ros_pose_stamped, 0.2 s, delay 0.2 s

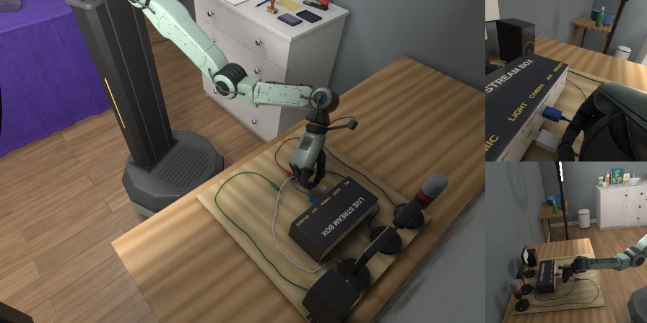R 808 -200 801, 39 -13 -91, -34 -94 -1, 0, tips 22 45 129, 25 63 131, 8 54 76, -13 52 68. Camera 868 -797 1577, -30 57 -77, 88 47 1
pose: {position: {x: 0.8077, y: -0.2005, z: 0.8010}, orientation: {x: 0.963, y: -0.171, z: 0.206, w: 0.033}}
gripper: {position: 0.0000}
thumb: {thumb_x: 0.0222, thumb_y: 0.0446, thumb_z: 0.1290}
index: {index_x: 0.0250, index_y: 0.0630, index_z: 0.1313}
middle: {middle_x: 0.0084, middle_y: 0.0538, middle_z: 0.0765}
ring: {ring_x: -0.0135, ring_y: 0.0519, ring_z: 0.0680}

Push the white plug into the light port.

pose: {position: {x: 0.8099, y: -0.2017, z: 0.7958}, orientation: {x: 0.960, y: -0.187, z: 0.208, w: 0.015}}
thumb: {thumb_x: 0.0229, thumb_y: 0.0494, thumb_z: 0.1265}
index: {index_x: 0.0260, index_y: 0.0576, index_z: 0.1279}
middle: {middle_x: 0.0083, middle_y: 0.0538, middle_z: 0.0762}
ring: {ring_x: -0.0135, ring_y: 0.0518, ring_z: 0.0682}
